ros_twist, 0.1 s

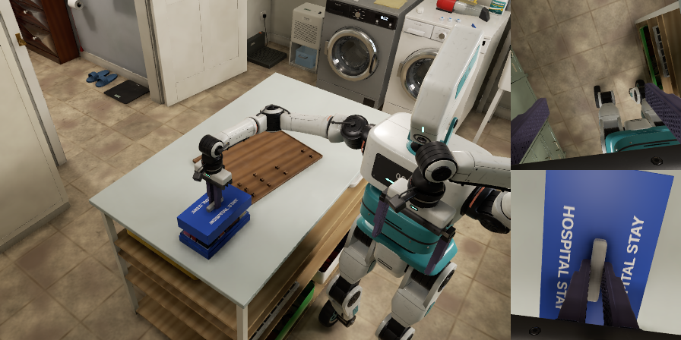R 450 -503 150, 0 0 -100, 19 -98 0, 15. L 412 155 483, 0 0 -100, 0 -100 0, 128. Base. Camera 1081 378 1259, -51 -55 -66, -74 67 1

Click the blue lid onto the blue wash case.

right_twist: {linear: {x: -0.002, y: -0.011, z: -0.045}, angular: {x: 0.00, y: 0.00, z: 0.00}}
right_gripper: {position: 0.000}
left_twist: {linear: {x: 0.000, y: 0.000, z: 0.000}, angular: {x: 0.00, y: 0.00, z: 0.00}}
left_gripper: {position: 0.128}
cmd_vel: {linear: {x: 0.000, y: 0.000}, angular: {z: 0.00}}
